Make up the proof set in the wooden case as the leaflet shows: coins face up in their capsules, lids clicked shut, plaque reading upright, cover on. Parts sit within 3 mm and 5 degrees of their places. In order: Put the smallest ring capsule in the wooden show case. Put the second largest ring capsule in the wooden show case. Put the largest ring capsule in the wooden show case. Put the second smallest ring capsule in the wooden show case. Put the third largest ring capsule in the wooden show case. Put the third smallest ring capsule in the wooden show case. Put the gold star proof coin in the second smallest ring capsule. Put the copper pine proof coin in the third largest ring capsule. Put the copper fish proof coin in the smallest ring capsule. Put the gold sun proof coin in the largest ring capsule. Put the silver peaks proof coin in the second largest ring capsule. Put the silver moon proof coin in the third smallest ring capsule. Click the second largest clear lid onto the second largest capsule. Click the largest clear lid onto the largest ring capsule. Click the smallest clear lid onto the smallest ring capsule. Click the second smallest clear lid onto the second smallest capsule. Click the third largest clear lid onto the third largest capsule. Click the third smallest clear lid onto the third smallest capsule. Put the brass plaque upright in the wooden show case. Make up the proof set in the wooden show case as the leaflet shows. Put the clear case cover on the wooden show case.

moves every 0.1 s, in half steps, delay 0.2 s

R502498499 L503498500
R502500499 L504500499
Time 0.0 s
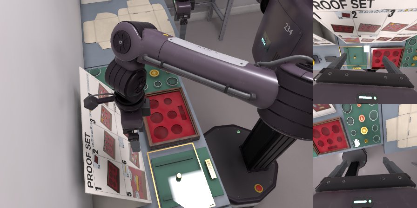C554 R528641437500600500491500600110e578551491 L489641326500600500491500600110e556565294

hold
Re492492499 Le494498502
Re489488498 Le494494502
Re488486497 L502500499e494492502
Re486484498 Le493492500
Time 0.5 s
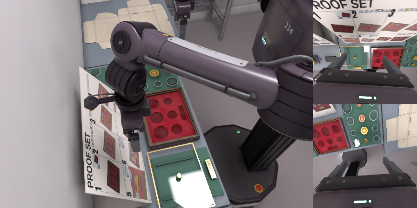C554 R528641437500600500491500600110e577551491 L489641326500600500491500600110e556565294

Re483480497 Le493488500
Re483478497 Le492486499
Re480478497 Le492486499
R504500499e480476497 Le492484499
Re479472495 Le492482499
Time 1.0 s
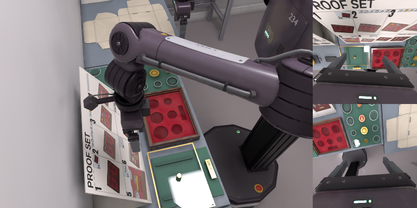C554 R528641437500600500491500600110e575546491 L489641326500600500491500600110e555561293

Re477470495 Le490482500
Re474470494 L503500500e490480500
R503500500e474470494 Le490480503
Re474472491 Le490480503
Re474472491 Le490482503
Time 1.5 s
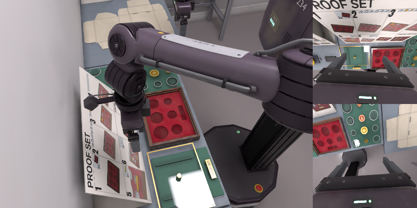C554 R528641437500600500491500600110e570538491 L489641326500600500491500600110e554556292

Re474472491 Le490482503
Re474474491 Le491482504
Re474476491 Le491482504
Re474476491 Le489482505
Re473476490 Le490480507
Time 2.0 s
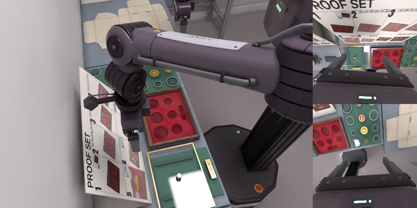C554 R528641437500600500491500600110e564531489 L489641326500600500491500600110e552550291

Re475476489 Le490482507
Re475478489 Le490484507
Re475478489 Le490484507
R502496499e475480489 Le491482509
Re479484491 L504498499e491486509
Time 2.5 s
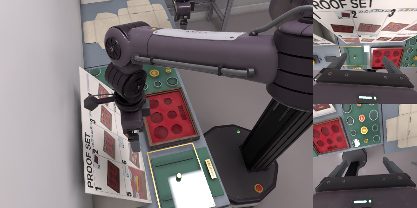C554 R528641437500600500491500600110e557524487 L489641326500600500491500600110e550544292

Re483488490 Le493490507
Re487490492 Le493492507
Re488492494 L503496498e495494506
R503496500e488492494 Le495496506
hold
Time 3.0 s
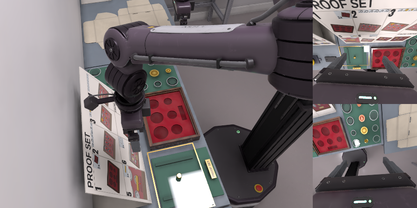C554 R528641437500600500491500600110e553520485 L489641326500600500491500600110e549540292

hold
hold
hold
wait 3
R500498500500500503500
R497500502498500504500
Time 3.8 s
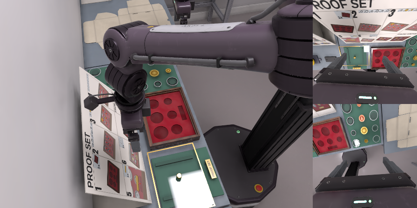C554 R528641437500600500491500600110e552518485 L489641326500600500491500600110e549539292

R494500505496500505500
R489500508495502506500
R485500511494502509500e515514524
R482500513494500512500e518518529
R482502516494502512500e521522532 L503498500
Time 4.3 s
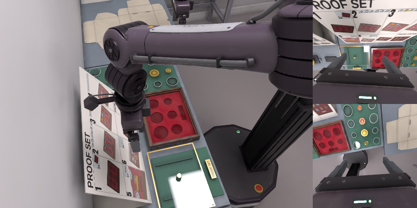C554 R526641438496600497491502600110e554519488 L489641326500600500491500600110e549539292

R480502520492502513500e526524533
R478504524493502515500e531528537
R477504526493504517500e536530536
R478504528494506519500e541532537
R479504532497506520500e543538536
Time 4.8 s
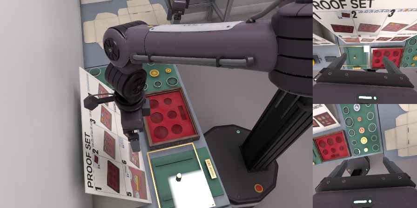C554 R520642443485598491492508599110e562526498 L489641326500600500491500600110e548539293

R481506536497508520500e547542535
R484510539498508521500e553546533
R488512541501510522500e559552531
R492514543501512519500e560554526
R497516544503512518500e560554518
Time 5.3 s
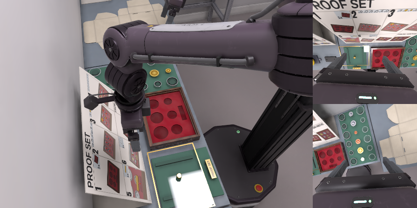C554 R513645453466593489497511599110e577537509 L489641326500600500491500600110e548539293

R504520544506514515500
R510524542508516514500
R519526540508516511500e566564499
R526530536509516509500e569568493
R528530532512514506500e566570485
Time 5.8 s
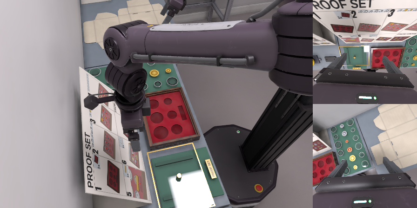C554 R512651465451587497508507599110e596555514 L489641326500600500491500600110e548539293

R529532526512514503500e561574476
R530534518512514499500e560578467
R533534508512512496500e556580458
R534536500511510492500e550582449
R536538489509510489500e542582442
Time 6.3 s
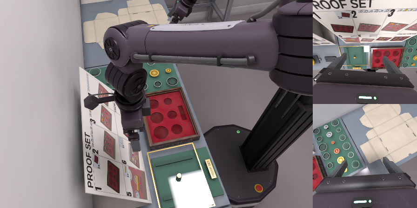C554 R519660473449585513521498598110e616575509 L489641326500600500491500600110e548539293

R536536479507508485500e536576437
R538536468506504484500e531572431
R537534456503502480500e526568427
R539532448499500478500e520562424
R534526441498498480500e515554425
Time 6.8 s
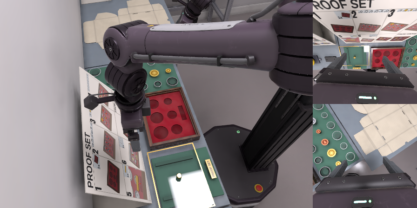C554 R527670471459588523528488595110e628595493 L489641326500600500491500600110e548539293

R532522435495496479500e510550424
R530518429492496479500e505546425
R526514430492494481500e502538427
R525510428490492483500
R521504430488492484500
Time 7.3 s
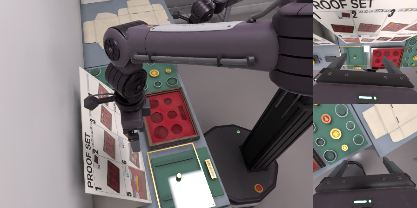C554 R537678453479596519522485596110e632609473 L489641326500600500491500600110e548539293

R519500434489490485500
R514498438488490487500
R512496445489492488500
R511494450490492490500
R510494459493494493500e495508469
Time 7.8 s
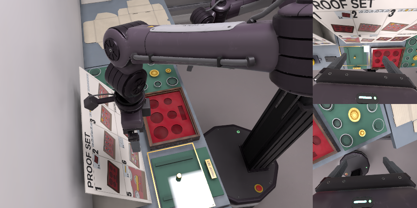C554 R542679435491599509513492599110e633616456 L489641326500600500491500600110e548539293

R509494469494496495500e495506479
R508496477495496496500e494504482
R504496485496496498500e494504485
Re494502492
hold
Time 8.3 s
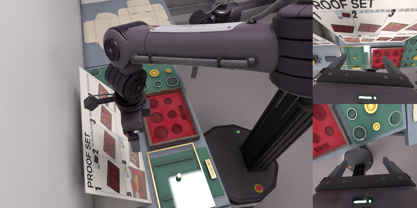C554 R544678423499600501506499600110e632618447 L489641326500600500491500600110e548539293

hold
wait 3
R504498502
hold
hold
L504500499
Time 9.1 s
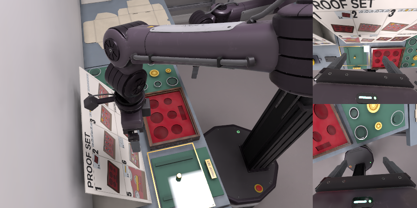C554 R544678422500600500505500600110e632618447 L489641326500600500491500600110e548539293

L512506496500502500500
L526512491500502500471
L546524485500504500500
L562536480500504500500
L576544472500504500500
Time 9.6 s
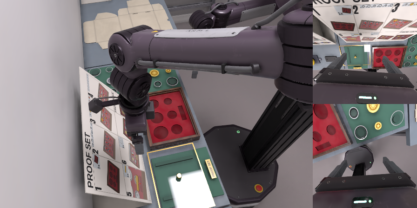C554 R544678423500600500505500600110e632618447 L493643324500600500492500600110e549539291

L584550469500504500500
L587552470501506502500e543536447
L588552471e551546444
L587552470500504500500e553538450
R503500500 L587552470500506500500e548532461
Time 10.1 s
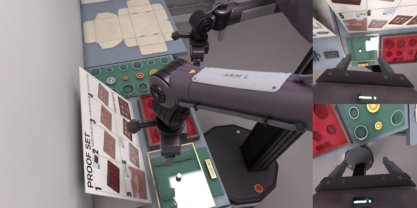C554 R545678422500600500505500600110e632617447 L512655317500600500496500600081e559545276

L587552470500506500500e555536460
L587552470500504500500
L587552470500504500500
L583550472500504500500e556526472
L576546475500504500500e551524478
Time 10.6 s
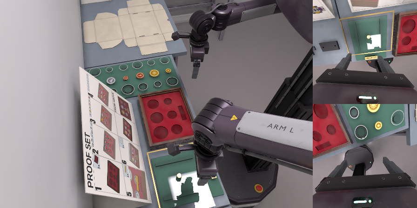C554 R545678422500600500505500600110e632618447 L538672307500600500501500600081e575555264

L564538479500506500500e540514484
L544524486e529508489
L529514492500502500500e521512495
L513506498
hold
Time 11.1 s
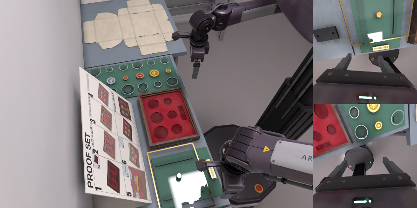C554 R545678422500600500505500600110e632618447 L555682301500600500505500600081e587560259

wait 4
L502498503
hold
L502498503
hold
hold
B503497504
B511490516
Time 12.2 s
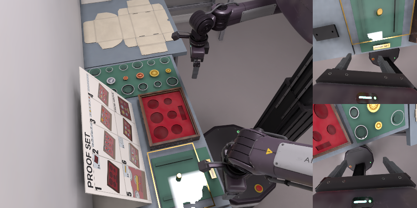C554 R545678422500600500505500600110e632618447 L556683301500600500505500600081e589561258

B523480532
B533472545
B539467553
B541465555
B539467552
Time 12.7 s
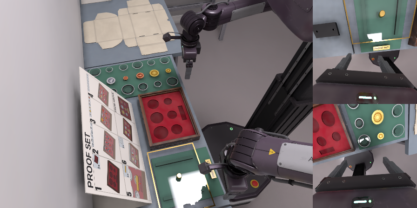C554 R533677421499600500496500600110e617618453 L555682302499600501497499600081e590561262

B531473543
B521482529
B509493513
hold
hold
